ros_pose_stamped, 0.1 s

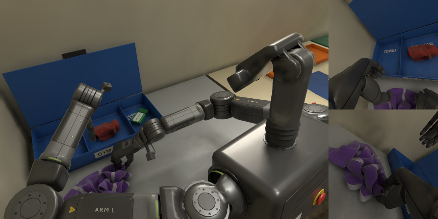R 475 252 22, 10 21 -97, 43 87 23, 5, tips 16 30 125, 22 49 125, 4 52 126, -13 47 122, -28 49 109. L 535 332 201, -8 -5 -100, -88 -47 9, 50, tips 15 -14 124, 21 -79 125, 4 -80 125, -12 -80 122, -28 -82 110. Base. Camera -94 411 777, 64 -43 -64, -57 -82 -3
right_pose: {position: {x: 0.4746, y: 0.2522, z: 0.0222}, orientation: {x: 0.227, y: 0.967, z: 0.113, w: 0.028}}
right_gripper: {position: 0.0054}
right_thumb: {thumb_x: 0.0157, thumb_y: 0.0302, thumb_z: 0.1250}
right_index: {index_x: 0.0220, index_y: 0.0488, index_z: 0.1251}
right_middle: {middle_x: 0.0035, middle_y: 0.0525, middle_z: 0.1264}
right_ring: {ring_x: -0.0125, ring_y: 0.0470, ring_z: 0.1219}
right_little: {little_x: -0.0277, little_y: 0.0490, little_z: 0.1092}
left_pose: {position: {x: 0.5348, y: 0.3320, z: 0.2007}, orientation: {x: 0.858, y: -0.512, z: -0.021, w: 0.040}}
left_gripper: {position: 0.0503}
left_thumb: {thumb_x: 0.0153, thumb_y: -0.0143, thumb_z: 0.1244}
left_index: {index_x: 0.0212, index_y: -0.0792, index_z: 0.1252}
left_middle: {middle_x: 0.0042, middle_y: -0.0798, middle_z: 0.1253}
left_ring: {ring_x: -0.0124, ring_y: -0.0796, ring_z: 0.1219}
left_little: {little_x: -0.0275, little_y: -0.0819, little_z: 0.1096}
base: {forward: 0.0000, left: 0.0000, turn_left: 0.000}

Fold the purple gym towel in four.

right_pose: {position: {x: 0.4709, y: 0.2401, z: 0.0554}, orientation: {x: 0.228, y: 0.967, z: 0.113, w: 0.028}}
right_gripper: {position: 0.0000}
right_thumb: {thumb_x: 0.0189, thumb_y: 0.0659, thumb_z: 0.1097}
right_index: {index_x: 0.0184, index_y: 0.0304, index_z: 0.1159}
right_middle: {middle_x: 0.0048, middle_y: 0.0407, middle_z: 0.1204}
right_ring: {ring_x: -0.0125, ring_y: 0.0472, ring_z: 0.1218}
right_little: {little_x: -0.0278, little_y: 0.0497, little_z: 0.1092}
left_pose: {position: {x: 0.5352, y: 0.3322, z: 0.2007}, orientation: {x: 0.857, y: -0.513, z: -0.021, w: 0.040}}
left_gripper: {position: 0.0507}
left_ring: {ring_x: -0.0124, ring_y: -0.0798, ring_z: 0.1220}
left_little: {little_x: -0.0278, little_y: -0.0811, little_z: 0.1094}
base: {forward: -0.0001, left: -0.0001, turn_left: 0.000}
